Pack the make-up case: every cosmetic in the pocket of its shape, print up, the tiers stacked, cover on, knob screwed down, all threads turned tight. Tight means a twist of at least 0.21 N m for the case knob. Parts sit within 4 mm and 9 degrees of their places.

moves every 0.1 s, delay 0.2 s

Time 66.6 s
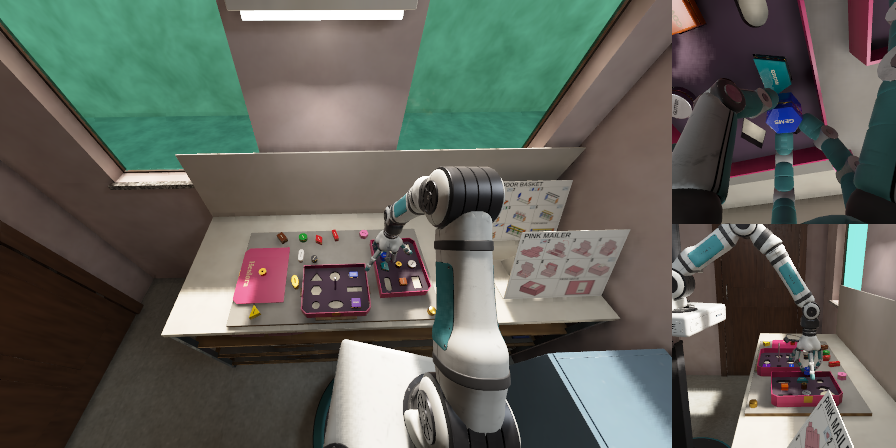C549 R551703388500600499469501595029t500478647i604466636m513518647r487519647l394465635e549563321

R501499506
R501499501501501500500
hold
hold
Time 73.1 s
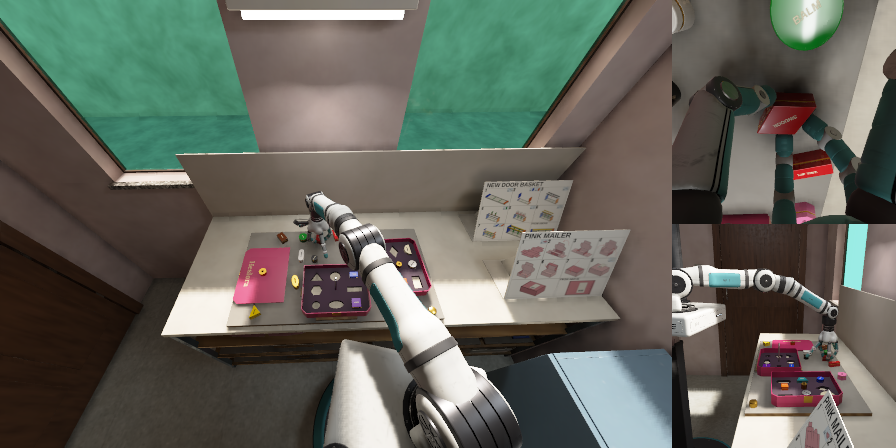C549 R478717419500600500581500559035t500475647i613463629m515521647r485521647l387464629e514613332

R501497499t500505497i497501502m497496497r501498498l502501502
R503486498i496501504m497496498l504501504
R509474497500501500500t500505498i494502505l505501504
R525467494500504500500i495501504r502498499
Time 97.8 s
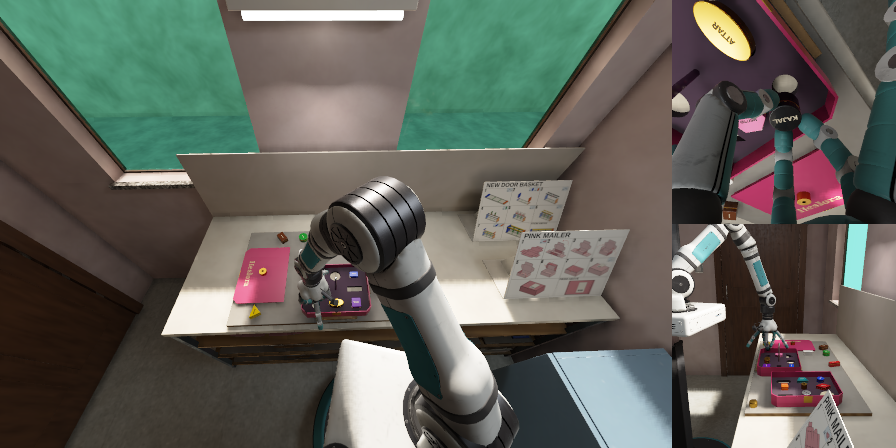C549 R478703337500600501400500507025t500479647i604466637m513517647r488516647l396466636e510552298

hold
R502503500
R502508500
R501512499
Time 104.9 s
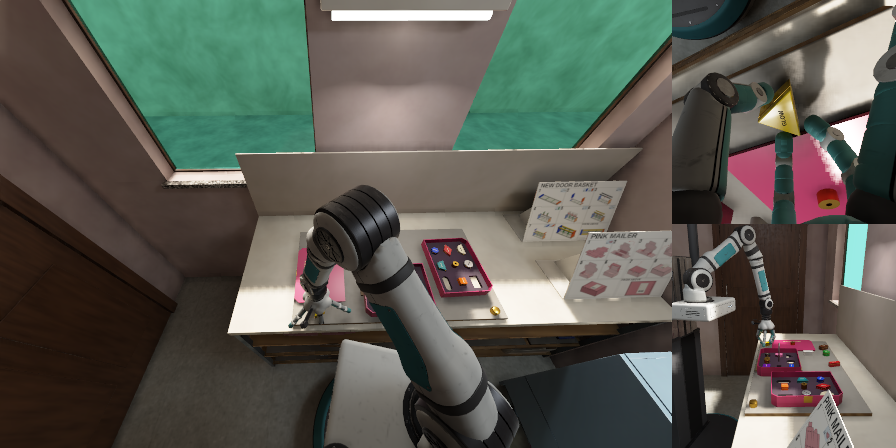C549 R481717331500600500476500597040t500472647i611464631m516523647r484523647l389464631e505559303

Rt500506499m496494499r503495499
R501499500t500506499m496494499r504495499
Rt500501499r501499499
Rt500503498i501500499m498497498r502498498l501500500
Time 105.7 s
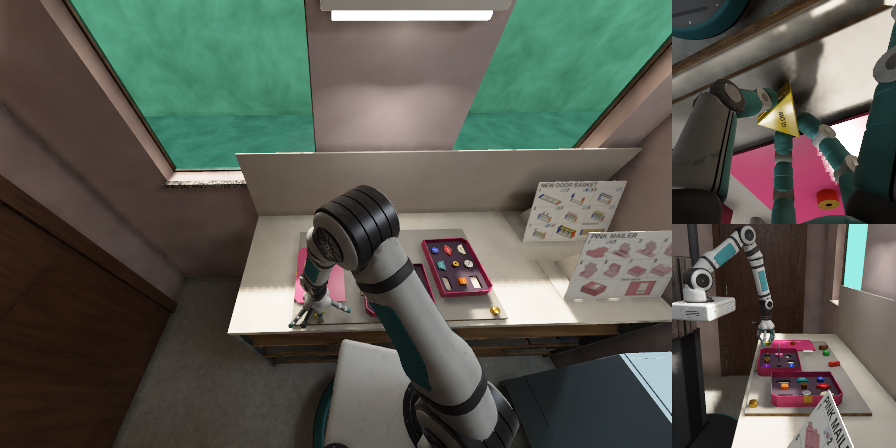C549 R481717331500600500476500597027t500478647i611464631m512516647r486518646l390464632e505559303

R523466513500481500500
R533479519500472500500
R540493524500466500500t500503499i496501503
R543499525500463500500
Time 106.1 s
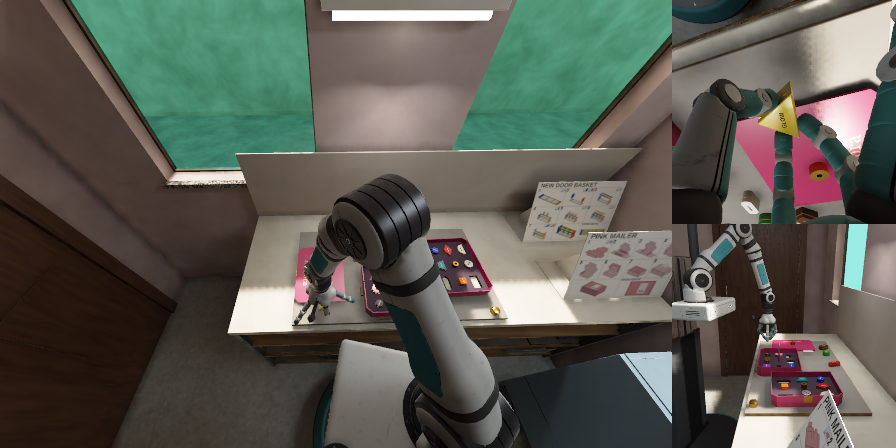C549 R488703336500600500455500590027t500478646i607465634m512517647r486518647l391465633e516549299

R543499525500462500500
R544499525500462499500
R544500526501462499500
R544500526501462500500
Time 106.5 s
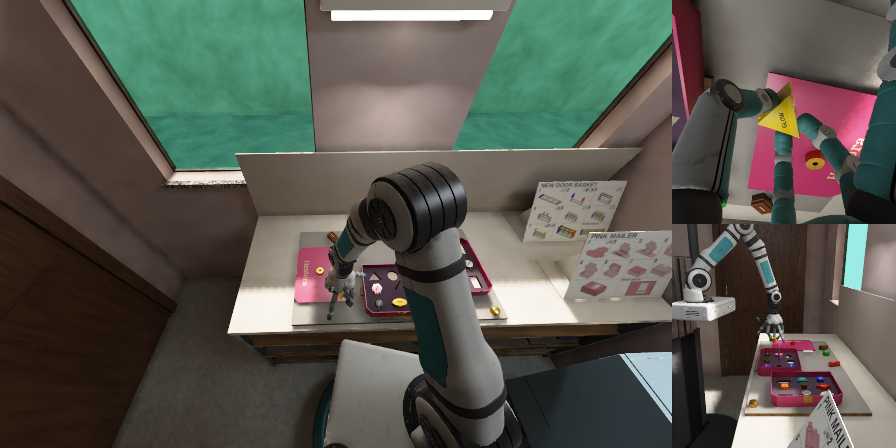C549 R507703347499600499414500552027t500478647i604466636m512517647r486518647l392465633e527550305

R544500525501462500500
R543499525501463499500
R540499523501465499500
R535500520500469500500
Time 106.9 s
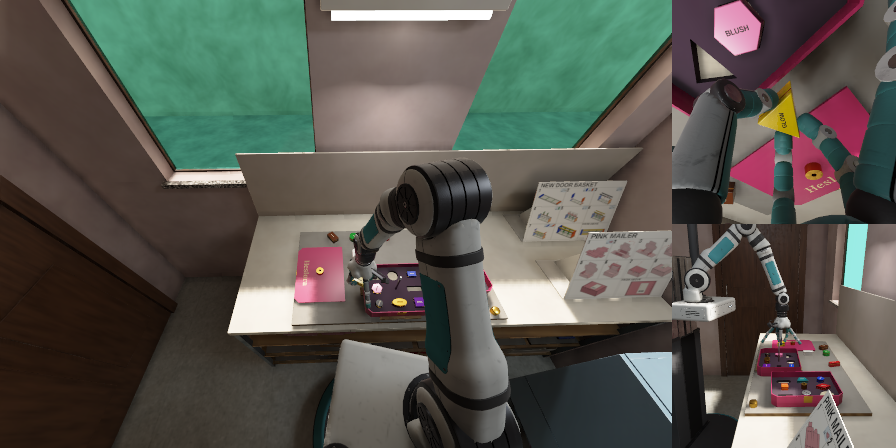C549 R526703359499600500400499496027t500478647i604466637m512517647r486518647l392465633e538552311

R523500513500480500500
R511500506501490499500
R504500501501496499500
hold
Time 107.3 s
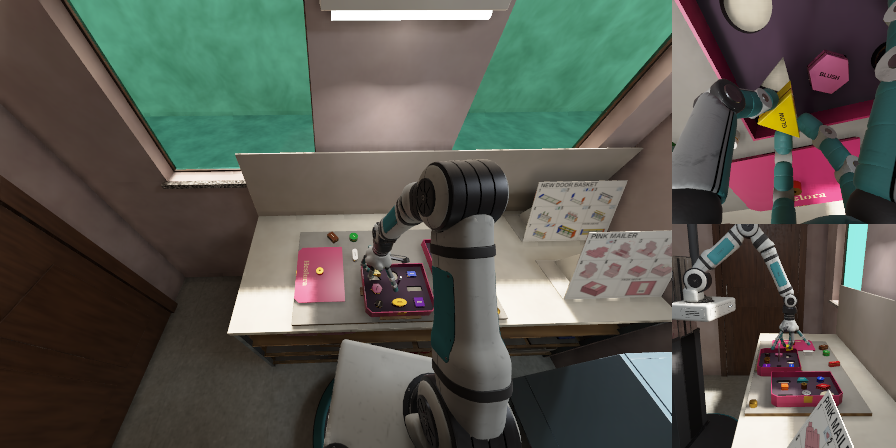C549 R538704366499600499408499461027t500478647i604466637m512517647r486518647l392465633e543554313

hold
R500503498500499500500
R500508498500498500500
R500511498
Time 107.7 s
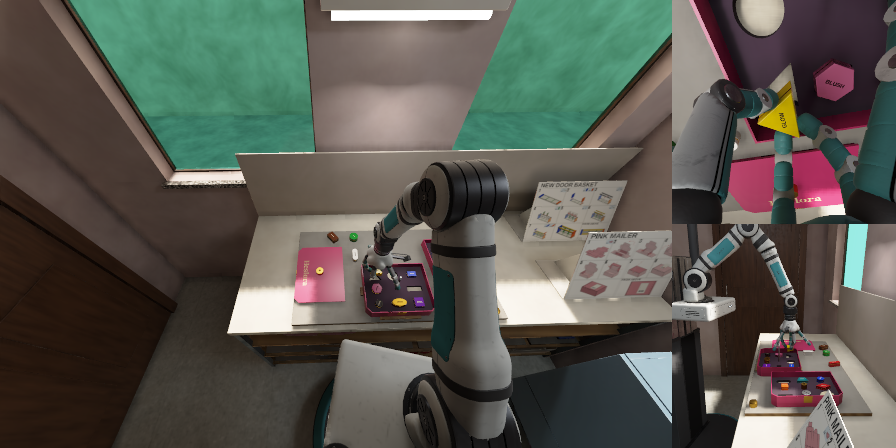C549 R539704367500600500410500457027t500478647i604466637m512517647r486518647l392465633e544554314

R500513499501499500500
R500513499
R501511499
R501508498
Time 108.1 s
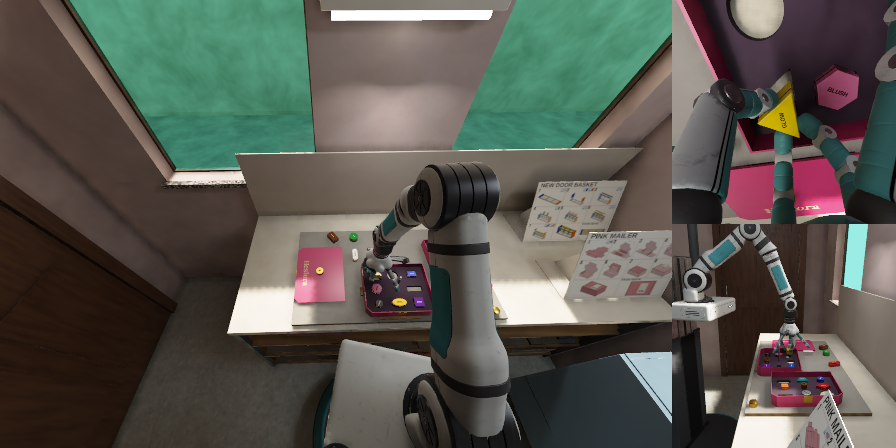C549 R539709366500600500411500455027t500478647i604466637m512517647r486518647l392465633e543557317

R501506499
R501505499
R500503499
R500501499
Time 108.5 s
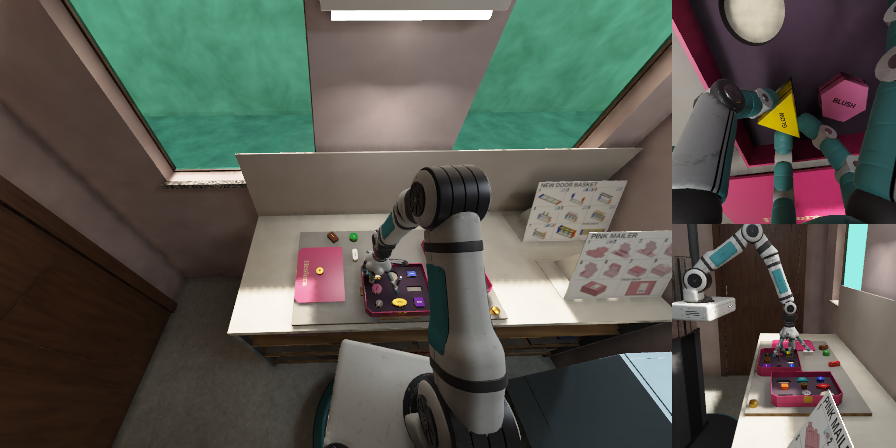C549 R539714366500600500411500455027t500478647i604466637m512517647r486518647l392465633e543560320

hold
hold
Rt500502499m498498499
R501500499t500501500m499499500r501499500
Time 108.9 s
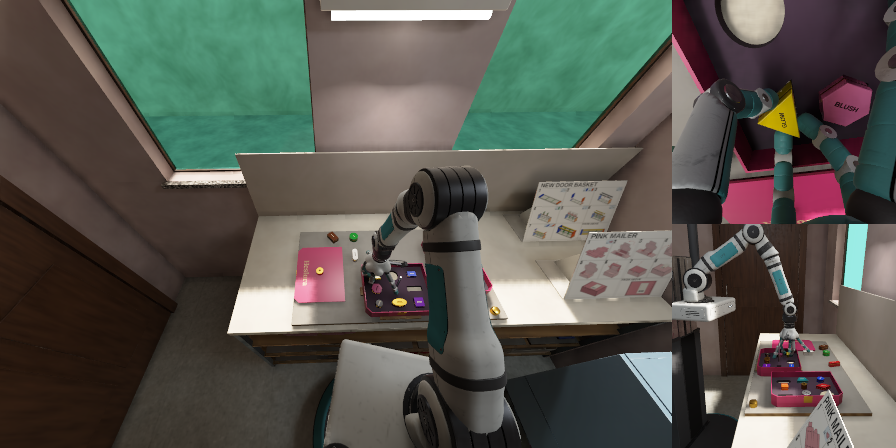C549 R539714366500600500411500455027t500478647i604466637m512517647r486518647l392465633e543561320

Rt500499500m500501500r500501500
Rm501501500
Rt500499500r499501500
R500497499t500499500m501502500r499502500
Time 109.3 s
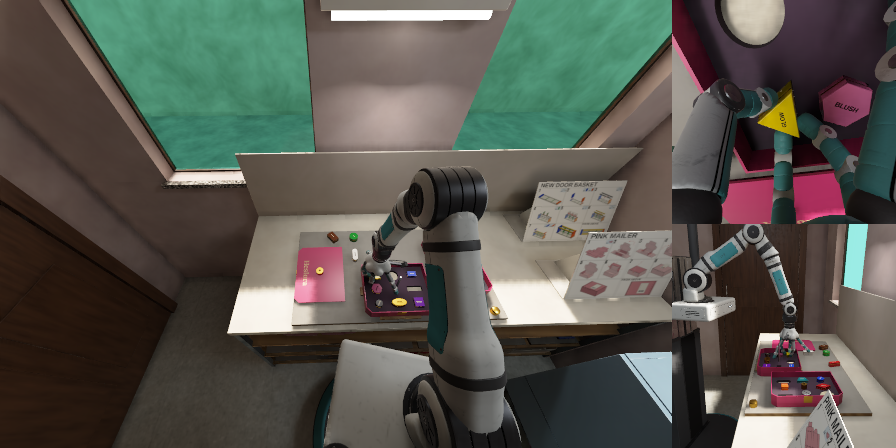C549 R539715366500600500411500455029t500477647i604466637m512517647r486518647l392465633e543561320

R500489499t500498500m502502500r498502500
R501480499r499502500
R501477499t500499500i503499497m502502500r500501500l498500499
R501478499i506498495m501501500r501500500l497499497
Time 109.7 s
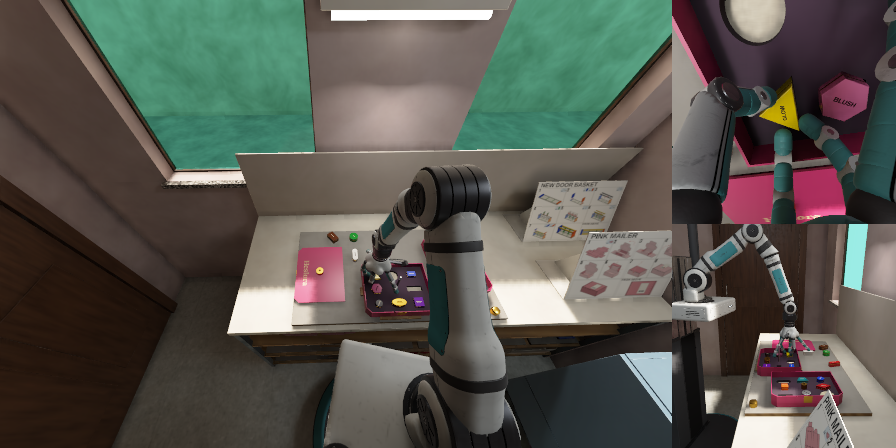C549 R539711366500600500411500455032t500476647i604466637m513519647r485520647l392465633e543559319

R501486499i507498494l496499497
hold
Ri504499497
Ri503499498l498499498
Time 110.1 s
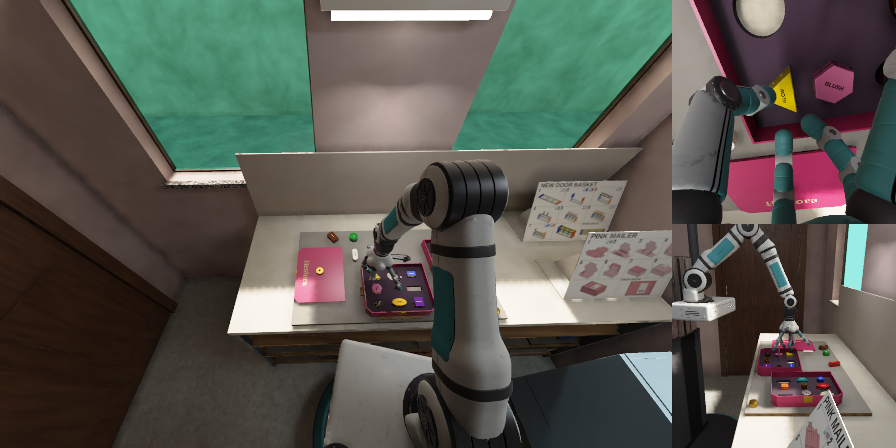C549 R539704366500600500411500455034t500475647i609465632m515520647r485520647l390464632e543554314

R500498499t500499500m501501500r499501500
R500492499t500496500m503504500r497504500
R501485499t500492500m505507500r495506500
R501480499t500490500m506509500r494508500
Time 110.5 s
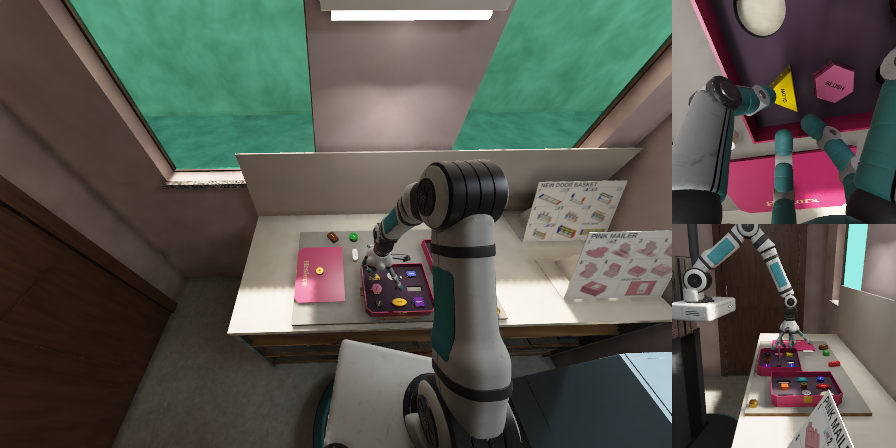C549 R539704366500600500411500455035t500475647i613464629m515520647r485520647l387463629e543554314

R500479500500502500500t500490500m506508500r494508500
R498486503499508500500
R495495507499516500500
R492499512500526500500
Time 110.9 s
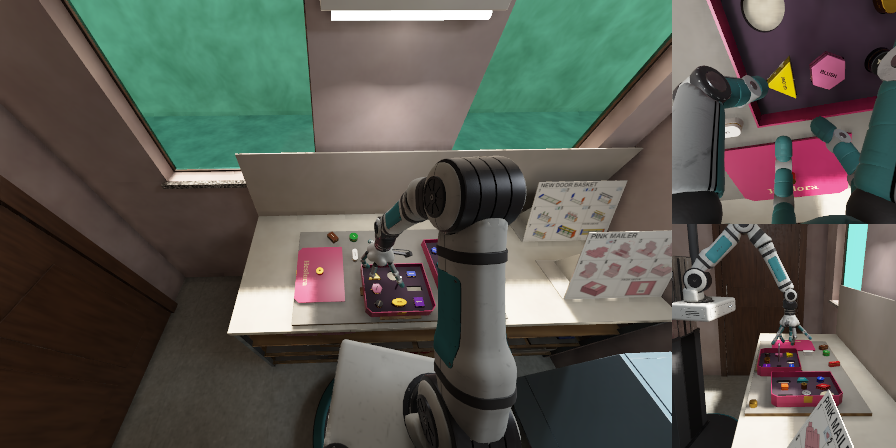C549 R539696367500600500409500458056t500464647i613464629m521529647r479528647l387463629e544549309

R490500516500534500500
R488499518500537500500
R487499519501539500500
R487499519501540500500
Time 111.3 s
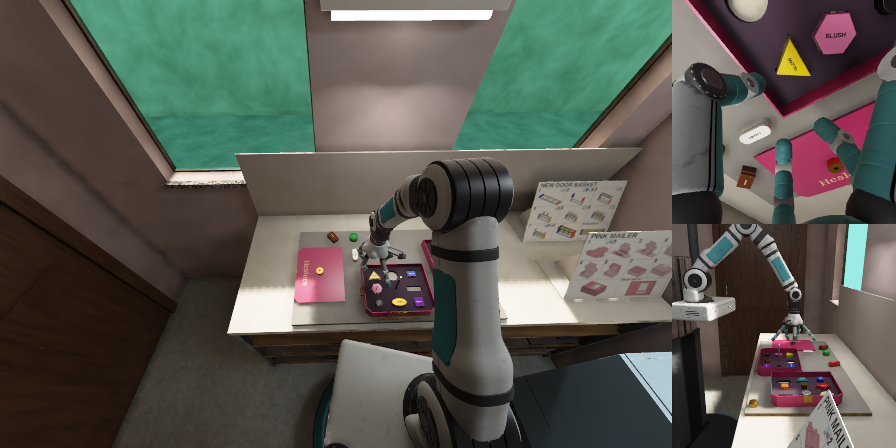C549 R535696373500600499400500500060t500462647i613464629m523531647r477531647l387463629e542551311

R488499519500540501500
R488499519500540501500
R487499519500539500500
R487500519500539500500
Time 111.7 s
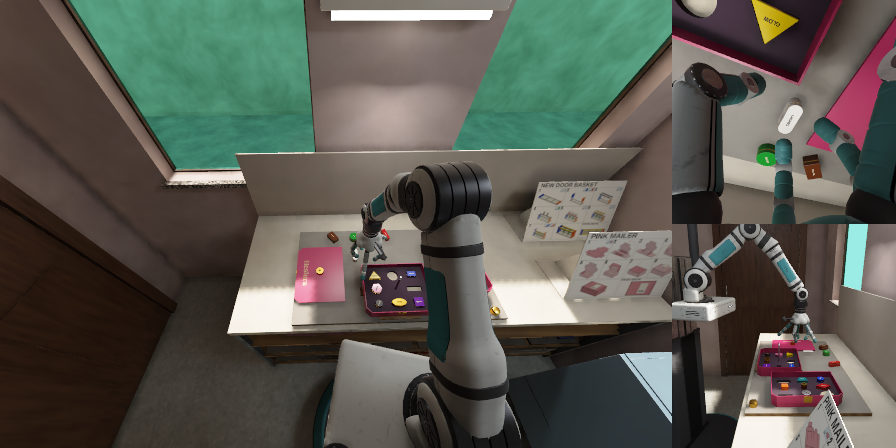C549 R528696383500600500423500563060t500462647i613464629m523531647r477531647l387463629e539557316

R488503518500539500500
R489508517501536500500
R491513514501530500500
R494512508500520500500
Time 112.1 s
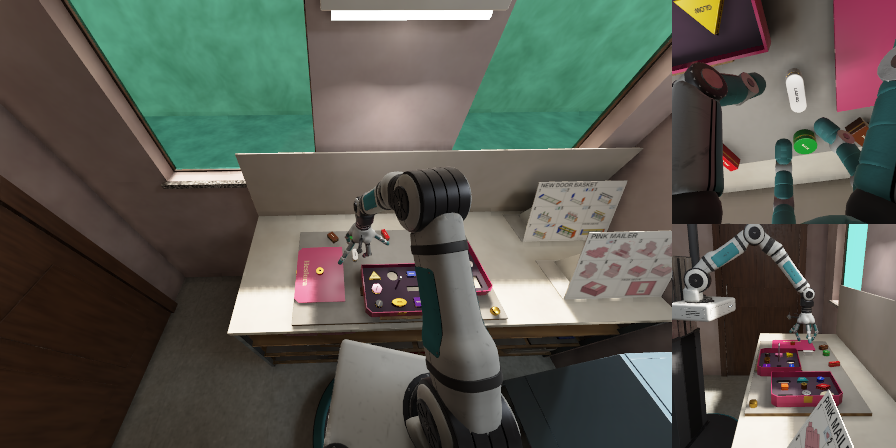C549 R523697391500600499464501593060t500462647i613464629m523531647r477531647l387463629e537561319

R497508504500511500500
R500503501
hold
hold
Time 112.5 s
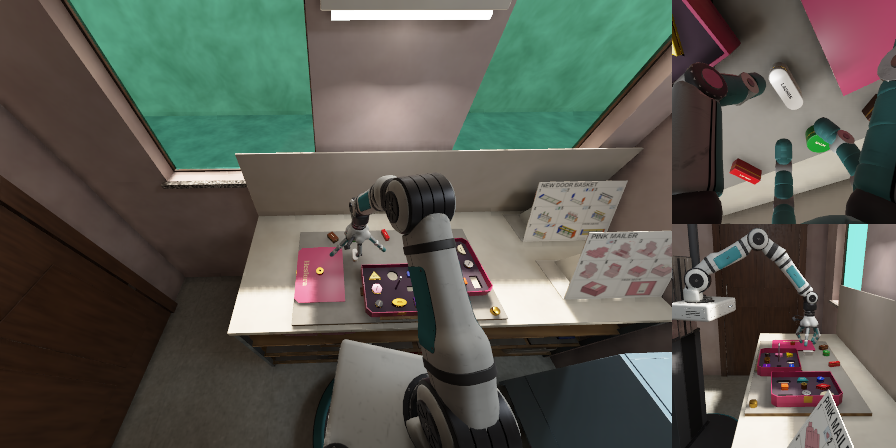C549 R521702394500600499491501600060t500462647i613464629m523531647r477531647l387463629e535567323

hold
R501506499
R501513500
R501518500
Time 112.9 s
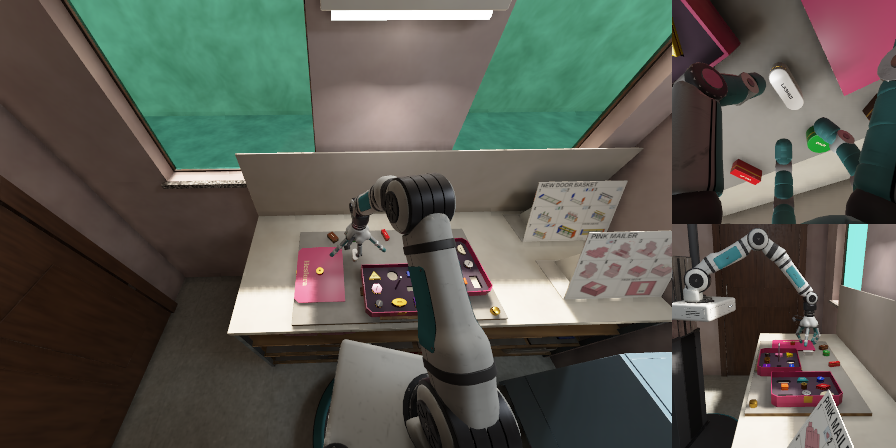C549 R521703395500600500490500600060t500462647i613464629m523531647r477531647l387463629e534568324

R502521499
R502521499
R501518499
R500513499
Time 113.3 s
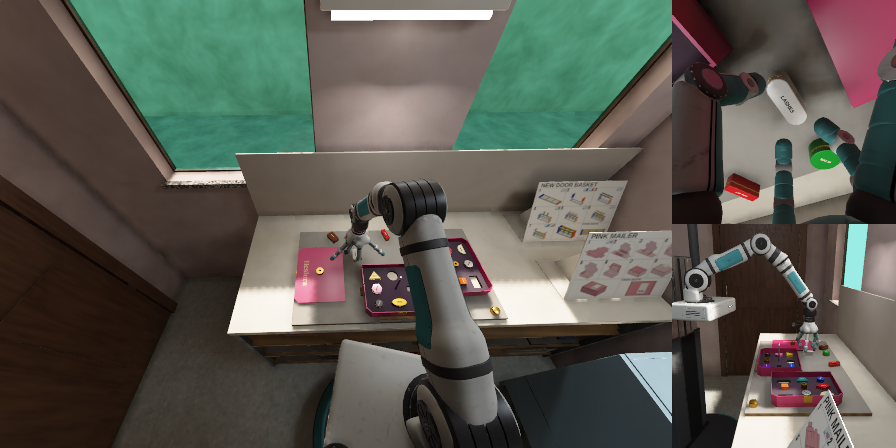C549 R521711395500600499490501600060t500462647i613464629m523531647r477531647l387463629e534572327

R500508499
hold
hold
hold
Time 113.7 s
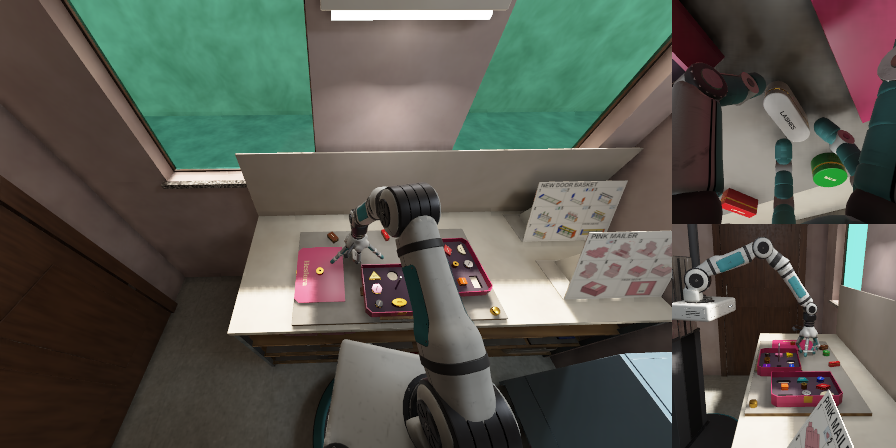C549 R521717395500600499490501600060t500462647i613464629m523531647r477531647l387463629e534577329

R501499499
Rt500503500m498498500r502498500
Rt500506500m496495500r504496500
R501500499
Rt500506500m497495500r503495500
Rt500506500m496495500r503495500
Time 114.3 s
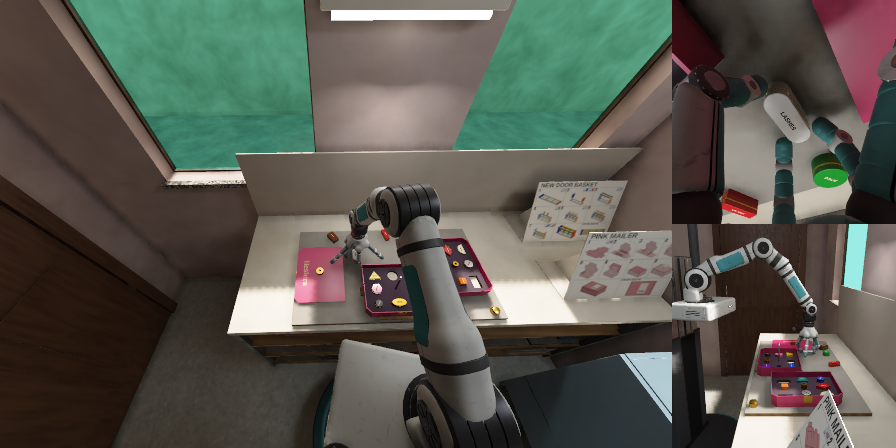C549 R521717395500600500490501600054t500465647i613464629m520528647r479529647l387463629e534577329

Rt500506500m496495500r503495500
Rt500502499m499499499r501499499
Rt500504498i499500501m498498498r502497498l502501501
R500497499i497501503l503501503
R501487499i496501503l505502504
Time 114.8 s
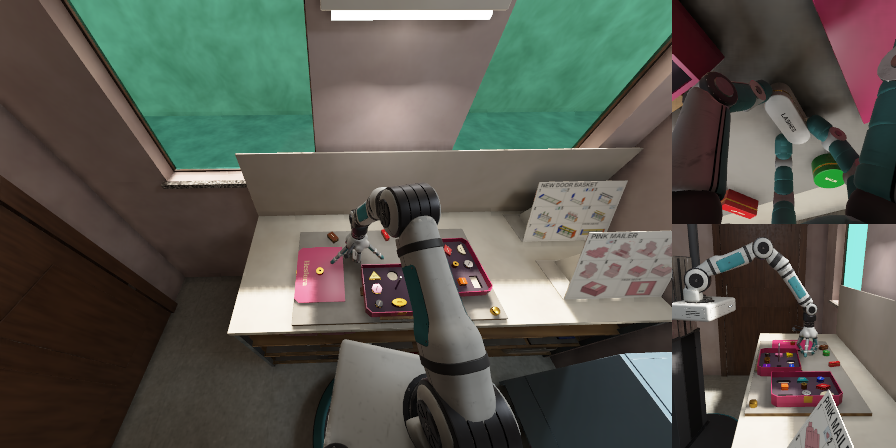C549 R521717395500600500490500600046t500470647i613464629m518525647r481526647l387463629e534577329

R504475498500502501500t500503499i496501503r503498499l505502504
R512461495500511501500
R522452491500520500500i496501503l504501503
R533452487500530500500
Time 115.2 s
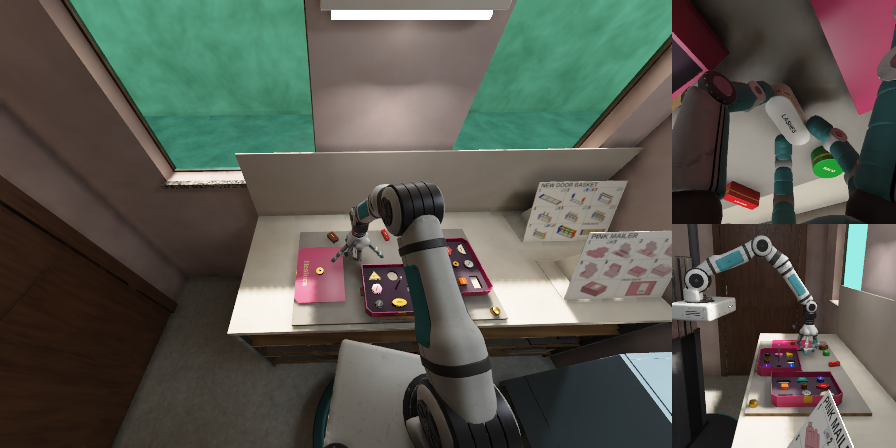C549 R522710394499600499494500600045t500470647i608465633m518524647r481525647l393465634e536569325

R541459484500538500500
R545475484499541500500
R545491483499541499500i498501501
R544499483499542499500
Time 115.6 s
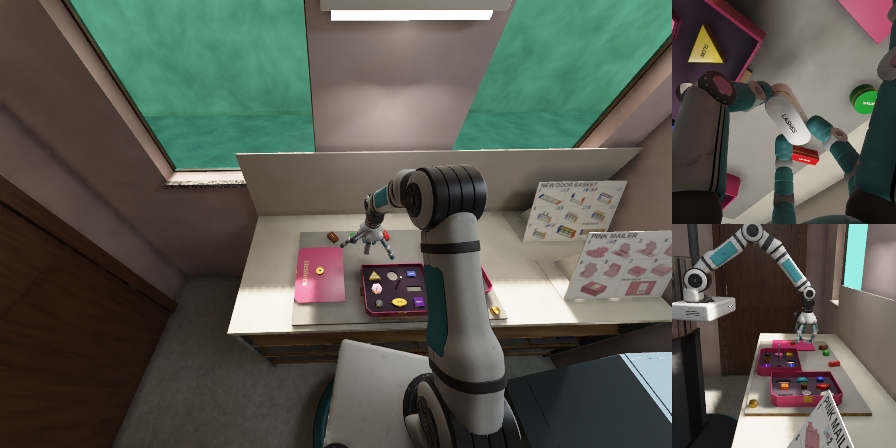C549 R535692390499600500535500594045t500470647i605466635m518524647r481525647l396466636e542557317

R544500483500542500500
R545499483500542500500
R545499483500541499500
R545499484500541499500
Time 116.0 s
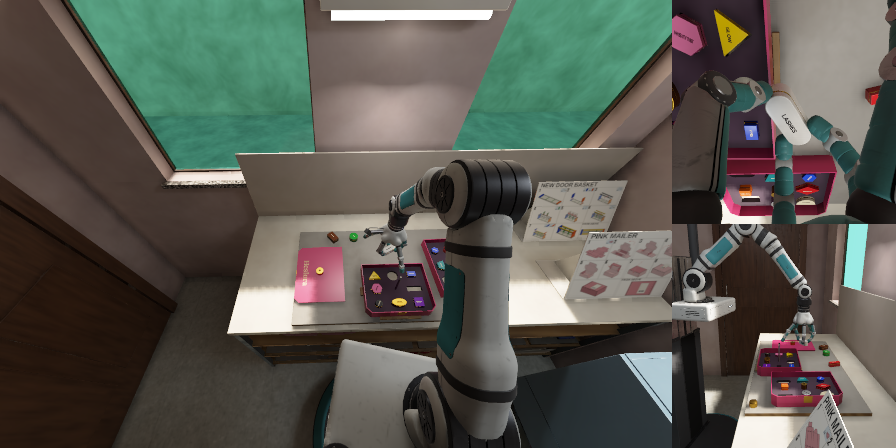C549 R557690381499600500588501547045t500470647i603467637m518524647r481525647l396466636e554552312

R544500483500542500500
R544499483500542500500
R545499483499541500500
R545499483499541499500
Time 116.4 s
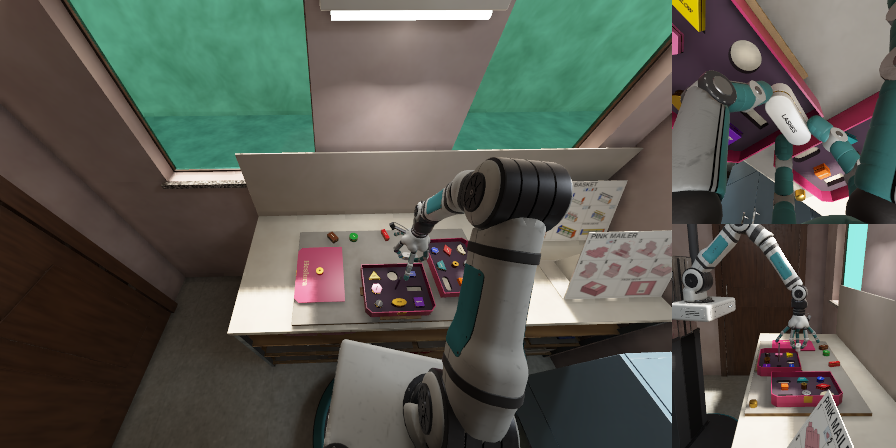C549 R574690375499600500600501492045t500470647i603467636m518524647r481525647l396466636e561551309

R545500483500542499500m496499499
R544504483500542499500
R543510483500541500500
R540521485500538500500
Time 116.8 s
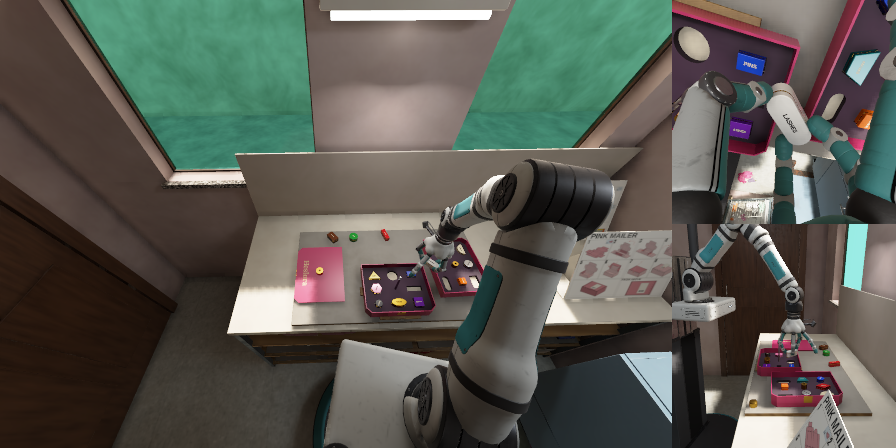C549 R594690368499600500575500434045t500471647i603467636m518524647r481525647l396466636e570550306

R535530487500533499500
R523526491500522499500
R512515495500511499500
R504505497500504499500
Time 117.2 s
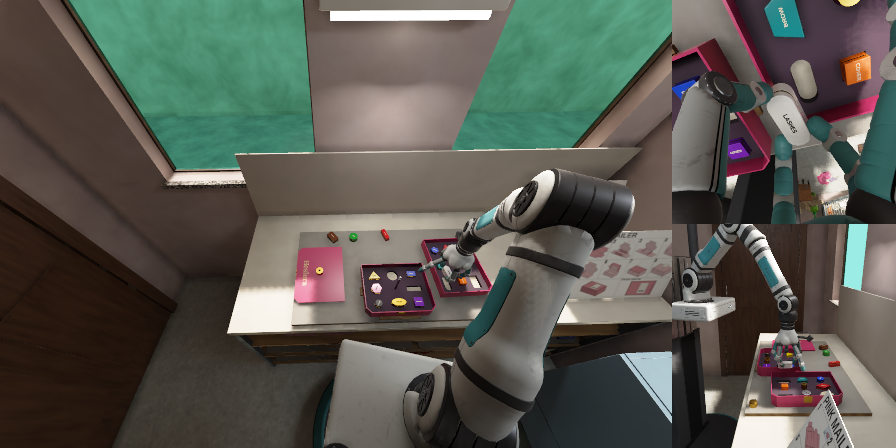C549 R611700361499600500526500403045t500471647i603467636m518525647r481525647l396466636e581556308

hold
R499499499
Rr504498499
hold
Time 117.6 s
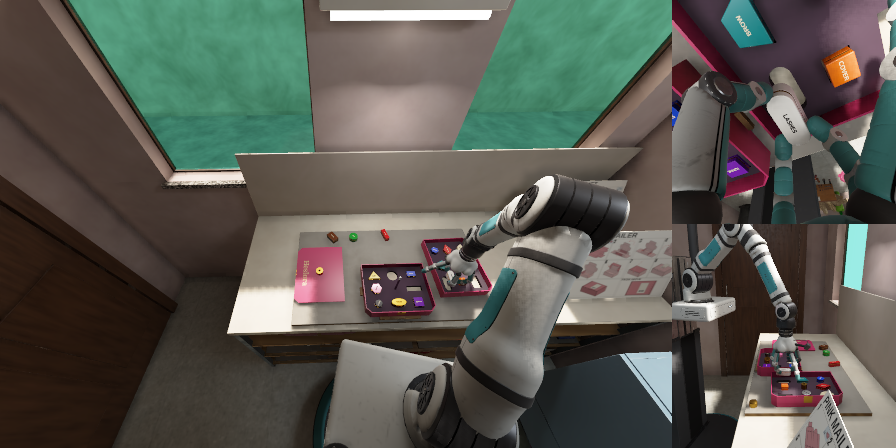C549 R615704360500600500515500401045t500471647i603467636m518525647r481525647l396466636e583559309

hold
hold
R499499500
hold
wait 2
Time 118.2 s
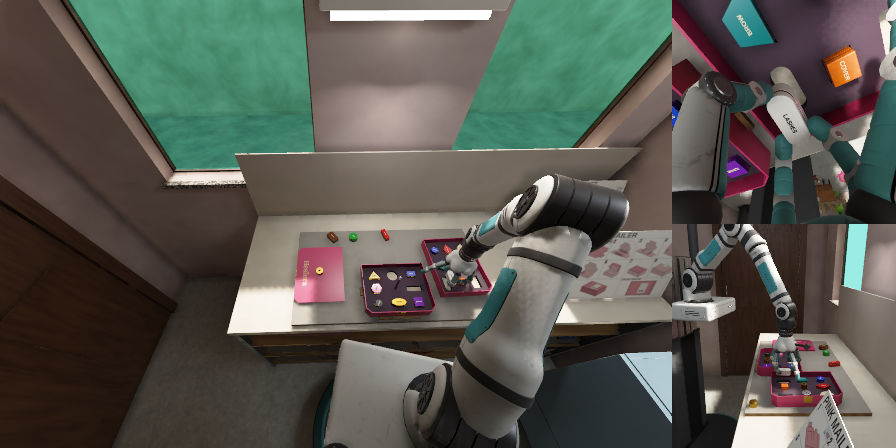C549 R614704360500600500516500401045t500471647i603467636m518525647r481525647l396466636e583559309

R501499499500498500500
R501499499500496500500
R501501500500496500500
R500504500500497500500
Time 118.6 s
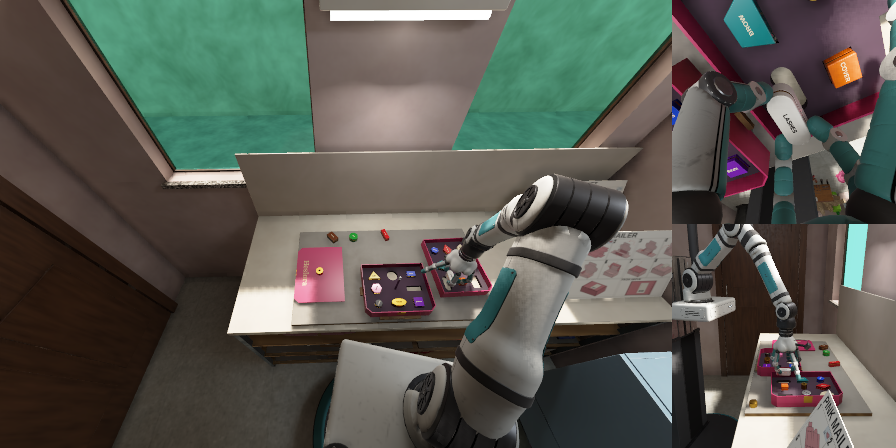C549 R614704360500600500519500402045t500471647i603467636m518525647r481525647l396466636e583559309

R500507500500497500500
R500510499
R500511499
R500511499
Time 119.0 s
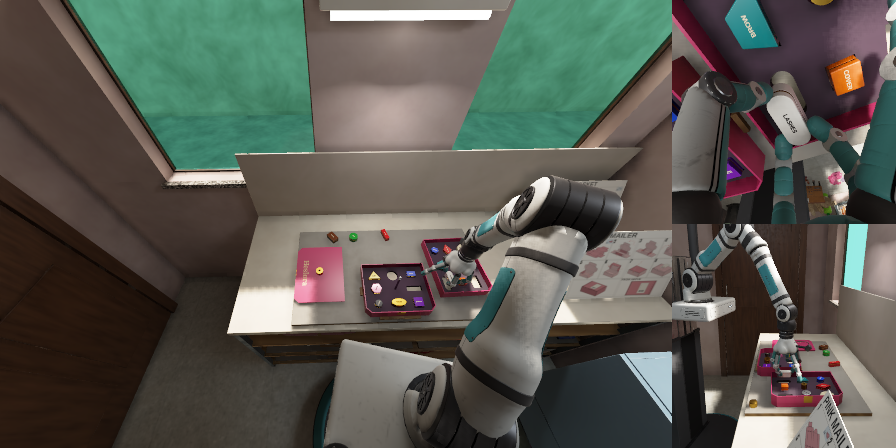C549 R615706361500600500523500403045t500471647i603467636m518525647r481525647l396466636e584560310

R500510499
R500508499
R500506499
R500505499
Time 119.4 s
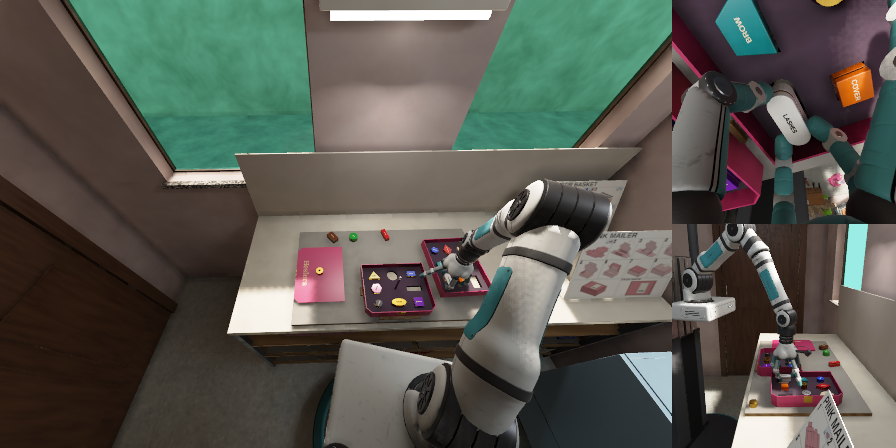C549 R615712361500600500523500403045t500471647i603467636m518525647r481525647l396466636e585564312

R500503499
R500501500
R500500500
hold
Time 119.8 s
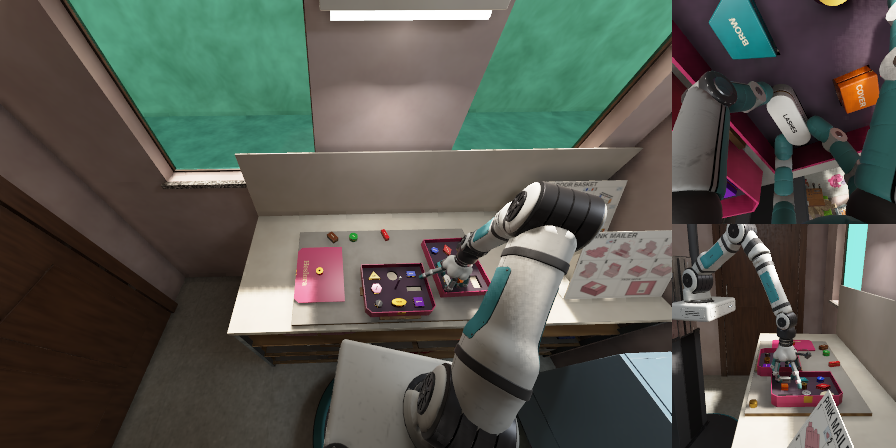C549 R615714361500600500522500403045t500471647i603467636m518525647r481525647l396466636e586566313

hold
Rt500501499m498499499r503499499
R500500499t500501500m499500500r501500500
Rt500499500m500501500r500501500
Rm500501500
Rt500499500m501501500r499501500
